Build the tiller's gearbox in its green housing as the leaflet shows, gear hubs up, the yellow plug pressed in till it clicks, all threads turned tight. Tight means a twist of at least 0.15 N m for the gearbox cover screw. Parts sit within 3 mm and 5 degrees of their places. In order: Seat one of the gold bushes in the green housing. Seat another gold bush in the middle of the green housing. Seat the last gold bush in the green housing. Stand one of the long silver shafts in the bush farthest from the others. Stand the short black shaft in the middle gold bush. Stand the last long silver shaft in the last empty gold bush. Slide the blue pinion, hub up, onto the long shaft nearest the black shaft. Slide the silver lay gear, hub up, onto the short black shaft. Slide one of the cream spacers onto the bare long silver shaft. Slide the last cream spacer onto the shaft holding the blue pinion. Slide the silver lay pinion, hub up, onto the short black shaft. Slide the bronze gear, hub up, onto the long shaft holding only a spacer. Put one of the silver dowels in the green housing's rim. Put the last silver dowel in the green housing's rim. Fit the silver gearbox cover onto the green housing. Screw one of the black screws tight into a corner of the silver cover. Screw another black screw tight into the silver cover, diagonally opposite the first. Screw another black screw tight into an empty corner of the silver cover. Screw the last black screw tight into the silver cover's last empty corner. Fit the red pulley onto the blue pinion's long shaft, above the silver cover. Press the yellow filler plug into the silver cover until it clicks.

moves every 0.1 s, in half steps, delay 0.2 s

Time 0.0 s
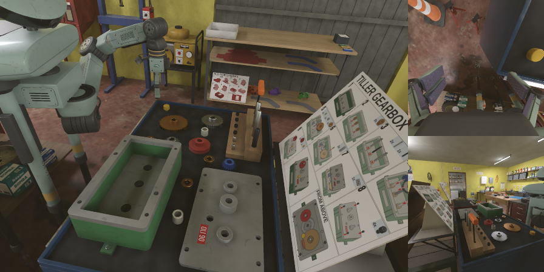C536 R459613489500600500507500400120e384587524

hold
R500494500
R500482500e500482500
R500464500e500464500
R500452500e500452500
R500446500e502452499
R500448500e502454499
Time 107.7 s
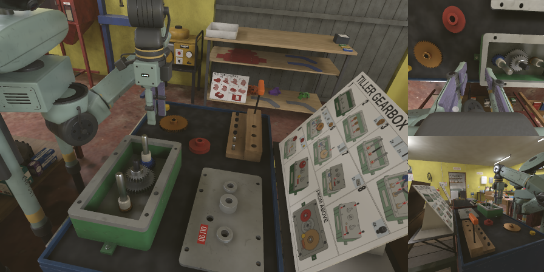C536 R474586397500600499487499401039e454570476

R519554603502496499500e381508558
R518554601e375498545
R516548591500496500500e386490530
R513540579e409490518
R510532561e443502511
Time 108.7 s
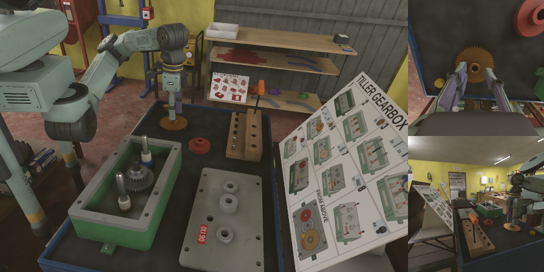C536 R481607435500600499491499400039e417575492

R500500500
hold
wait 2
R498514501
R498530501
R498532501
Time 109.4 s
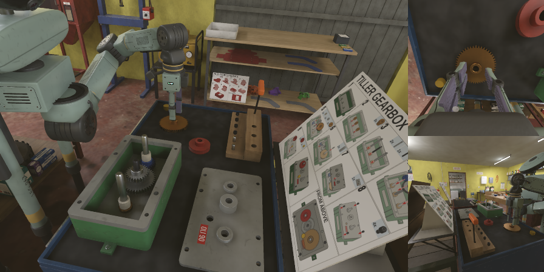C536 R481607435500600500492500400039e417575492

R499524498
R499514498
R500506500
hold
R500500500500500500461
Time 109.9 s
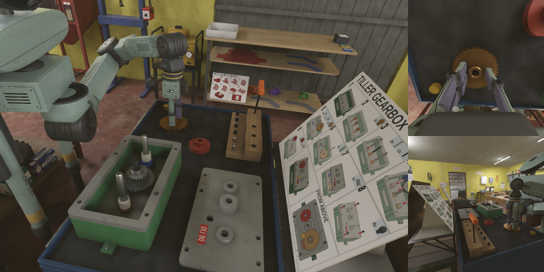C536 R480613435500600500492500400039e417578493

hold
hold
hold
hold
hold
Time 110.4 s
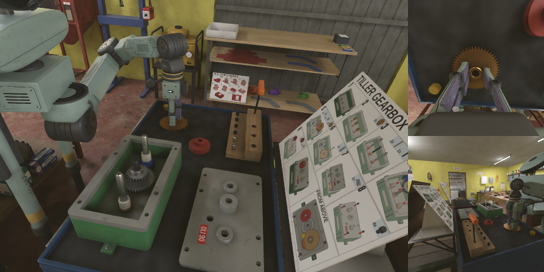C536 R480613435500600500492500400026e417578493

hold
hold
R500496500
R499478496
R496456485
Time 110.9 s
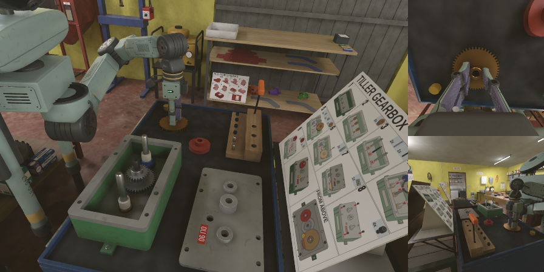C536 R480613435500600500492500400026e417578493

R493438456e517450479
R488428429e529436470
R485426413e535428462
R484432407e554444461
R483434403e568456459
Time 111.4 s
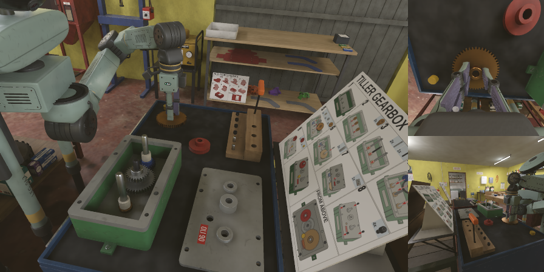C536 R479602427500600500492500400026e420570489

R485436405e558452454
R483434405e560450445
R483436405e567460441
R484444401e587474436
R483458397e599488429
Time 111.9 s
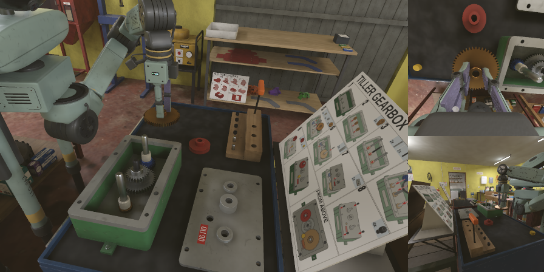C536 R474584400500600501492501400026e439554474

R480474392e607500420
R479490390e605506411
R481498389e594508403
R481500389e580504396
R481500389e561498395
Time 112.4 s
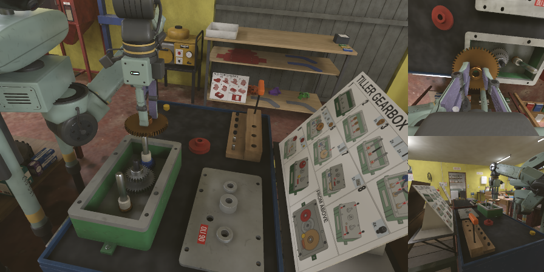C536 R469577373500600501492501400026e465553452

R482500391e543492398
R484500407e531496411
R486498423e525500423
R492498446e517502446
R495498466e510502466
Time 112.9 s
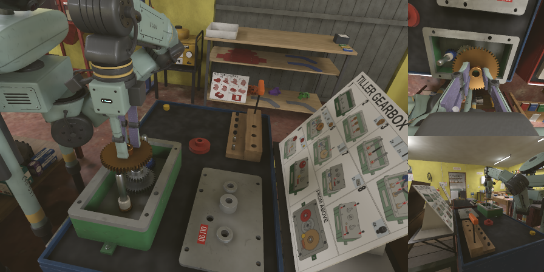C536 R465578348500600501492501400026e475551430

R498498486
hold
hold
hold
hold
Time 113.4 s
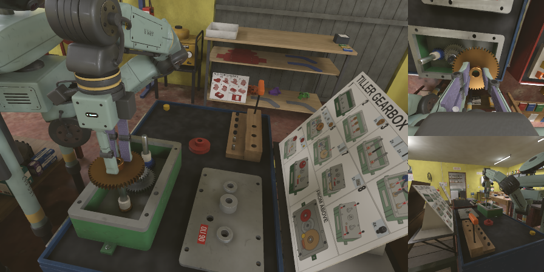C536 R464578339500600500492500400026e478552421

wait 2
R500504500500502500500e510512497
R500516500500504500500e519524495
R500524500500504500500e523532494
R500526500e520530497
R498534501
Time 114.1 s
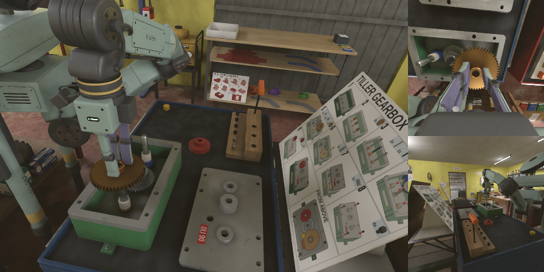C536 R464581339500600500490500400026e480554421

R500544500
R501550502
R500544500
R498534501
R498524501
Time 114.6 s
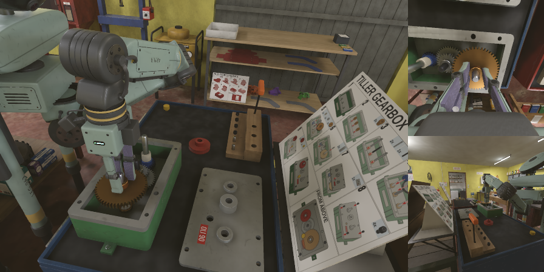C536 R464593340500600500490500401026e484561422

R500520500
R500516500
R500508500
hold
hold
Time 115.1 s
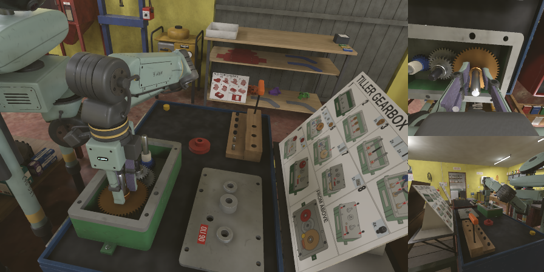C536 R464600339500600500490500401026e486565423

R500502500500500500510
R500502500500500500509
hold
hold
R501488502
R501468502
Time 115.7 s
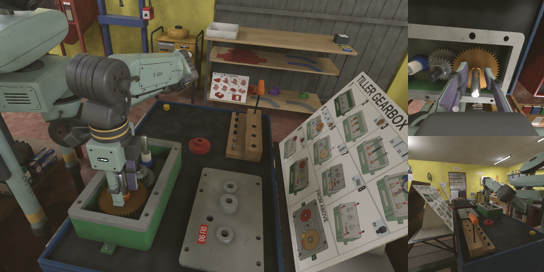C536 R464600339500600500490500401035e486565423

R500444500
R498426499
R503418505
R516422514
R537448532500502500486
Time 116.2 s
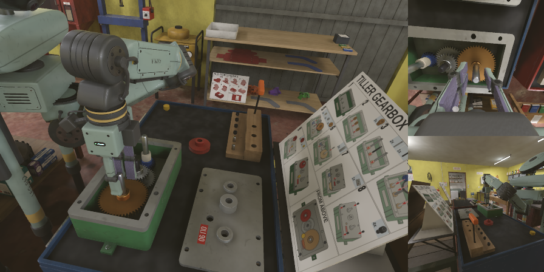C536 R464590339500600500490500401035e484561421

R559484553
R576514569e503530567
R581530572502502499500e497530575
R581534572e493530574
R576534569500502500500e491530567
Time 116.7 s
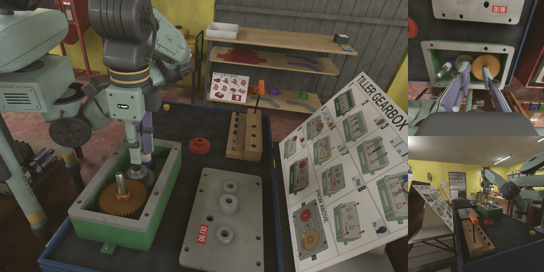C536 R475580349500600499489499401023e483562429

R576534569500502500500e484524564
R578534570e472510565
R576532569501502498500e464494559
R576532569501504498500e466496552
R576534569e480514542
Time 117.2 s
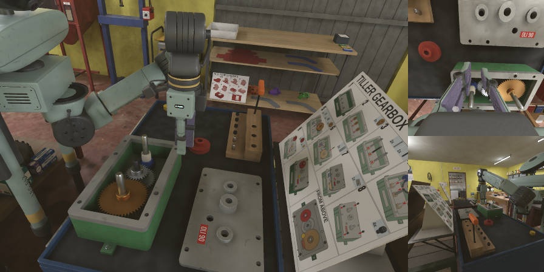C536 R495589368499600500487500401021e479568447

R577534567e482512536
R577532567499502498500e479502530
R575530567e486508524
R568528563
R559526551502502499500
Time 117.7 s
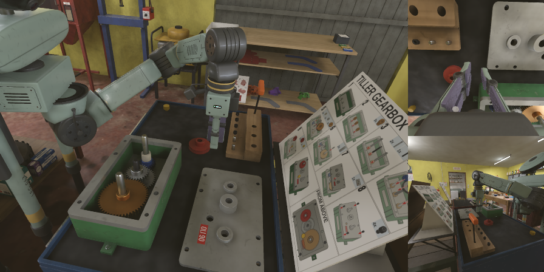C536 R516597386500600500484500401021e472569458

R543518536
R527512524
R516508512499500498500
R507504504
hold
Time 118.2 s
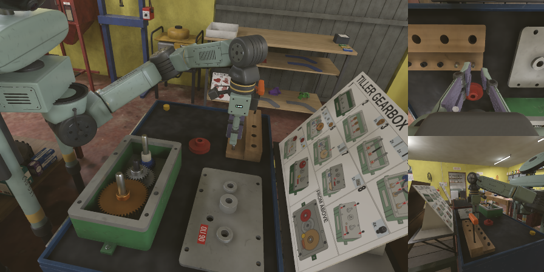C536 R529603398499600500483500401021e472574461

hold
hold
hold
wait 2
R498510501
R498522501
